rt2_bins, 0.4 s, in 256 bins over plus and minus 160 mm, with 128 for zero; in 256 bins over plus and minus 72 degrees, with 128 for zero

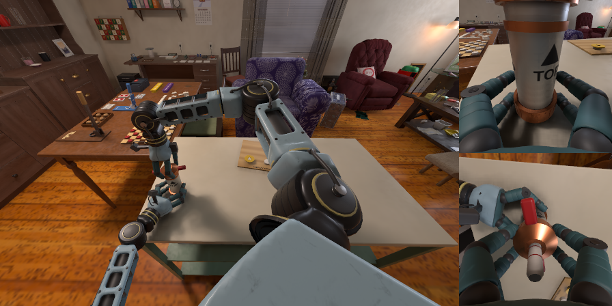R 508 -240 140, 0 0 -100, 64 -76 0, 44, tips 19 -30 130, 19 30 131, -19 30 131, -19 -31 131. L 507 -238 33, 32 -93 -17, -95 -32 0, 53, tips 19 35 131, 19 -34 131, -19 -36 131, -19 36 131. Base. Head -53 42. Camera 102 -69 572, 44 -59 -68, -80 -60 0

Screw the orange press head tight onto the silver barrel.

0 128 128 128 128 128 44 189 128 128 128 128 128 128 128 128 128 128 128 128 128 128 128 128 128 128 132 128 128 128 128 128 128 128 128 128 128 128 128 128 128 128 128 128
